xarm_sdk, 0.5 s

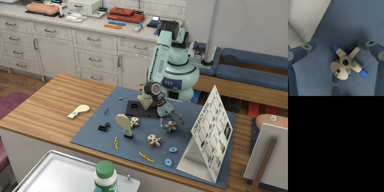R 580 140 47, 1 56 -83, -1 -83 -56, 94, tips 0 -51 147, 49 28 147, -50 28 147. Base. Camera 1755 341 1054, -78 -26 -57, -33 94 3
arm.set_servo_cartesian([579.9, 140.3, 47.1, -145.9, -0.2, -0.7])
arm.set_gripper_position(561)
arm.move_thumb(0.0, -51.0, 146.6)
arm.move_index(48.9, 27.6, 146.5)
arm.move_middle(-50.2, 28.3, 146.9)
base.move(0.0, 0.0, 0.0)

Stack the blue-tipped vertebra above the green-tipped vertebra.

arm.set_servo_cartesian([579.9, 140.2, 47.2, -145.9, -0.2, -0.7])
arm.set_gripper_position(455)
arm.move_thumb(0.0, -53.1, 147.1)
arm.move_index(38.4, 21.7, 146.0)
arm.move_middle(-39.6, 22.7, 146.9)
base.move(0.0, 0.1, 0.0)
